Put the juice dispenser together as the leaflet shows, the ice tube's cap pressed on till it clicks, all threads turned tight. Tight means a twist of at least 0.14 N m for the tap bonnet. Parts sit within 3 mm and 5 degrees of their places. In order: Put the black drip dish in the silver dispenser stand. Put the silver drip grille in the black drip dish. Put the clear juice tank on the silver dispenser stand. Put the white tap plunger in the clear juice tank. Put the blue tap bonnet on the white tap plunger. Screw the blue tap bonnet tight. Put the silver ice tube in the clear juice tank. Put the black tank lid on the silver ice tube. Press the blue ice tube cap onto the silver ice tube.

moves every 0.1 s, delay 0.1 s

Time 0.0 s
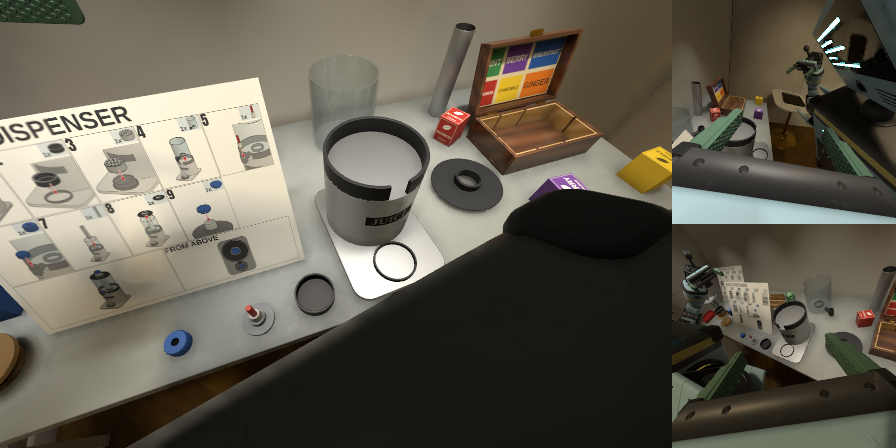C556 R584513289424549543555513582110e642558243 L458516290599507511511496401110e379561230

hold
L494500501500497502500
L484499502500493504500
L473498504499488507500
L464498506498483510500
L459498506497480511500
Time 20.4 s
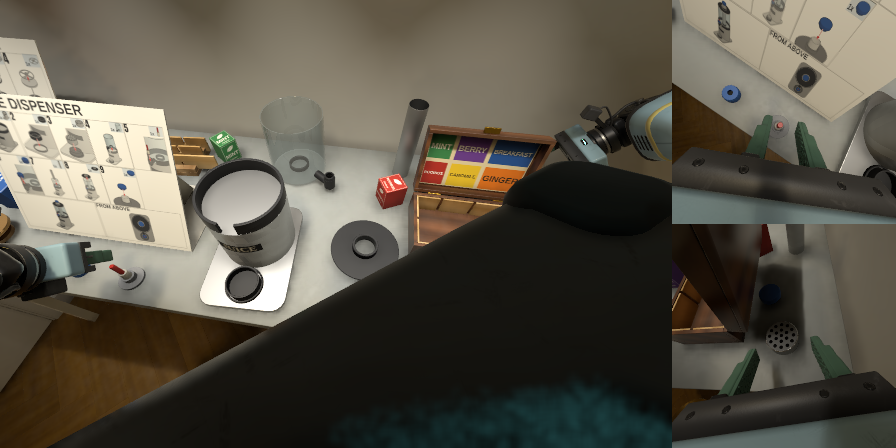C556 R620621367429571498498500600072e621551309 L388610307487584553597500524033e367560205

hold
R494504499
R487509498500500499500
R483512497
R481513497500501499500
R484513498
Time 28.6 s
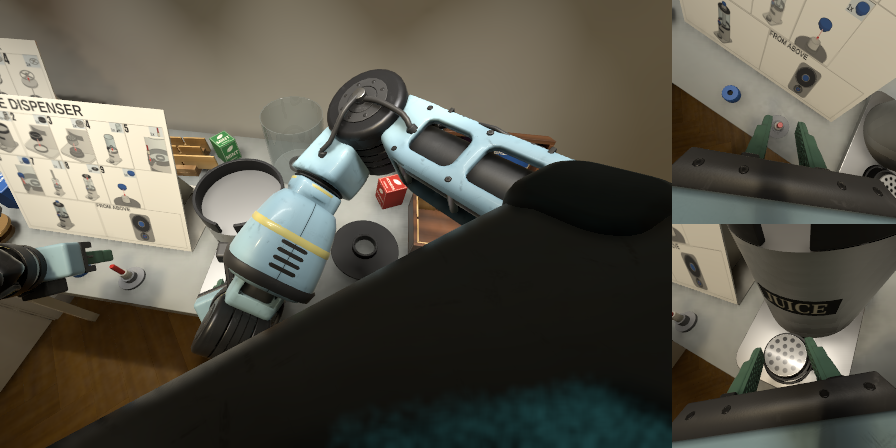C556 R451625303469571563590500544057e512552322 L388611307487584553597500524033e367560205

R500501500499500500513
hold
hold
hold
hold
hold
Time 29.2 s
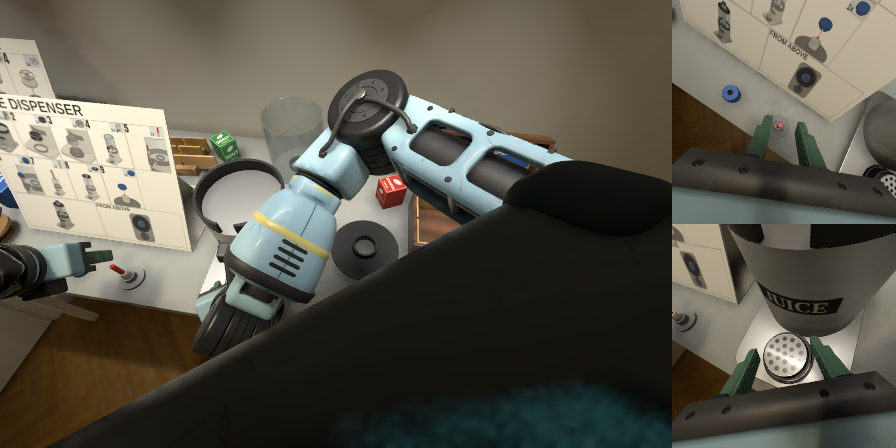C556 R451625303470572562590500544070e512552322 L388611307487584553597500524033e367560205

R500488500
R501476499500499500500
R508465497500496499500e508474508
R516458495500492499500e515467512
R521455494500489500500e523465514
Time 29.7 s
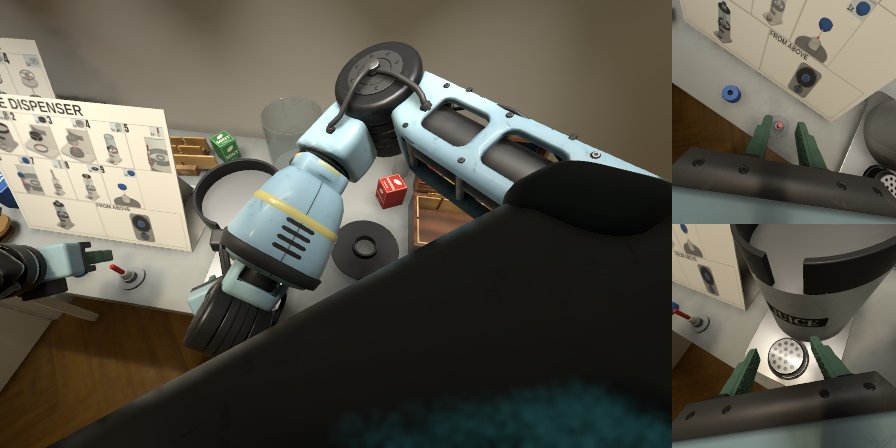C556 R454611302466572560587500549070e516542326 L388610307487584553597500524033e367560205

R525456494499488499500e530465515
R527457500499486499500e541463516
R526459508499484499470e554465517
R520466523499483499500e569471516
R515476536499483499500e577480511
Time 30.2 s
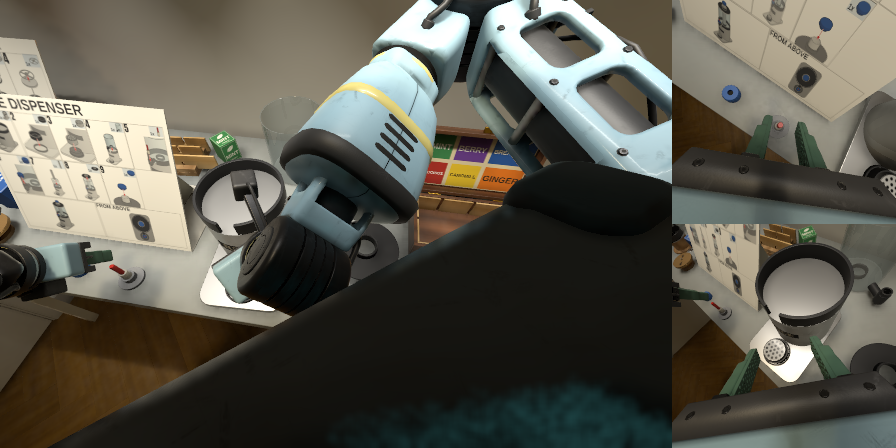C556 R467588304452574547570500571070e542523334 L389610306487584553597500524033e367560205

R515485543499483499500e580489505
R518493546499485499500
R515496548499486499500
R511498549499487499500e549501492
R508500550500487499500e535500492
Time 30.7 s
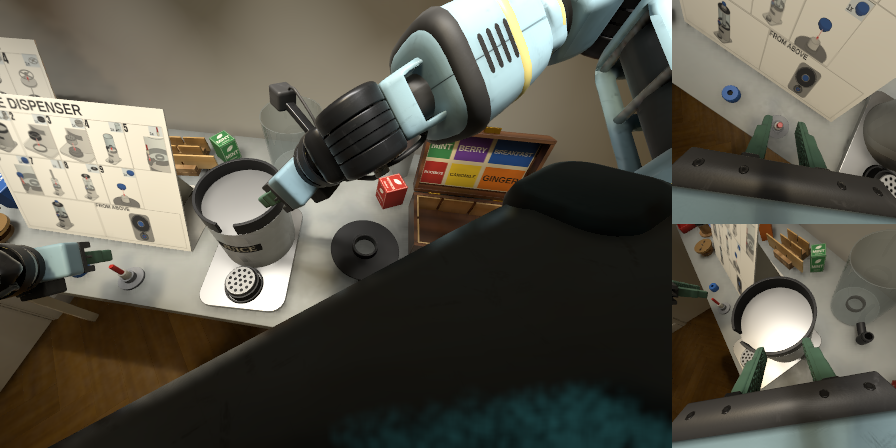C556 R475584327443576532549500587043e574522334 L388610306487584553597500524033e367560205

R507500550500487499500e524498493
R508500548500487499500
R507499546500488499500
R507501544500488499500
R507500543500488500500e504520503
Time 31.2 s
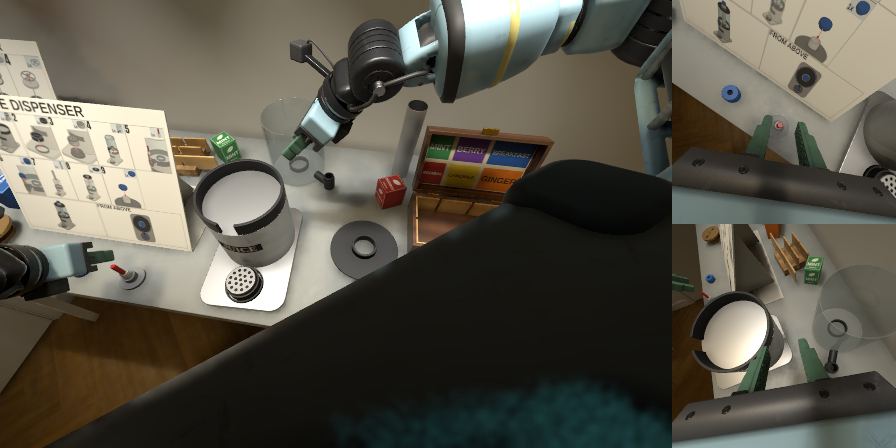C556 R480585356438577516526500597040e586524331 L388611307487584553597500524033e367560206

R507500541500489500500e500525505
R507500537500490499500e495519505
R504498528501492499500e492509504
R501501513
R500500503
